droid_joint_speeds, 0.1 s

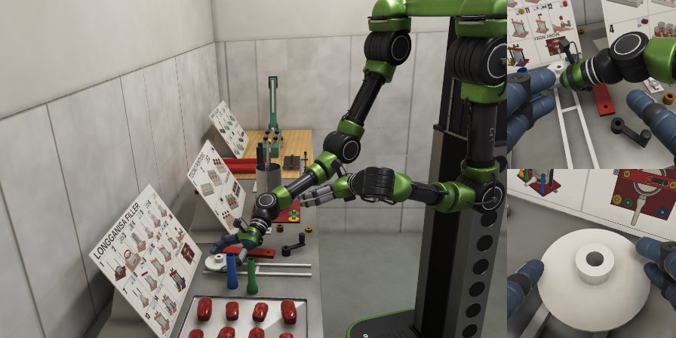R joints -15 25 46 72 -33 19, 751 -6 839, 87 7 -49, 14 -99 10, 76, tips 0 -47 145, 12 43 147, -12 49 147. L joints 5 -14 126 67 -93 31, 481 68 1049, 75 -54 -38, -62 -77 -13, 57, tips 0 38 145, 12 -37 147, -12 -37 147. Torso joints 687. Base. Camera 871 1117 1567, -20 -91 -36, -97 23 -5

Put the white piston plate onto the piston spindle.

[0.00, 0.00, 0.00, 0.00, 0.00, 0.00, 0.52, 0.000, 0.000, 0.000, 0.000, 0.000, 0.000, 0.000, 0.000, 0.000, 0.00, 0.00, 0.00, 0.00, 0.00, 0.00, 0.54, 0.000, 0.000, 0.000, 0.000, 0.000, 0.000, 0.000, 0.000, 0.000, 0.000, 0.000, 0.000, 0.00]
